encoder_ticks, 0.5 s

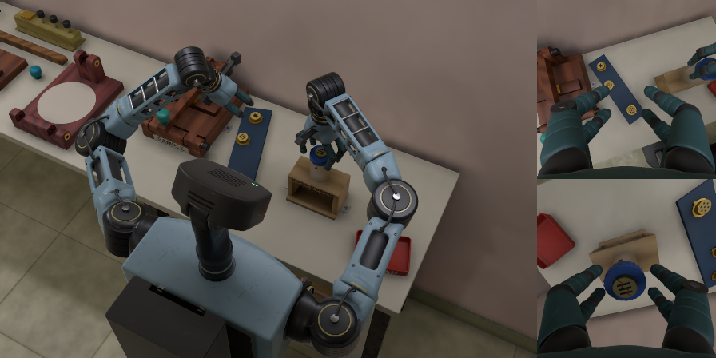R joints 99 6 -83 63 -85 101 163, 528 0 188, 0 0 -100, 27 96 0, 62, tips 19 -39 131, 19 39 131, -19 39 131, -19 -39 131. L joints 76 54 -41 112 -102 102 -60, 510 226 281, 49 -17 -86, -32 -95 0, 44, tips 19 30 131, 19 -30 131, -19 -30 131, -19 30 131. Torso joints 614. Base. Camera -400 -366 1399, 53 29 -80, 47 -88 -1
3178,2117,1100,2761,1077,3195,3905,62,19,-39,131,19,39,131,-19,39,131,-19,-39,131,2914,2658,1586,3323,885,3210,1368,44,19,30,131,19,-30,131,-19,-30,131,-19,30,131,614,0,0,2048

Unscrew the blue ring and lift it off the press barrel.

3179,2121,1101,2767,1078,3196,3907,62,19,-39,131,19,40,131,-19,40,131,-19,-40,131,2916,2657,1586,3325,887,3213,1371,44,19,31,131,19,-30,131,-19,-30,131,-19,30,131,614,0,0,2048
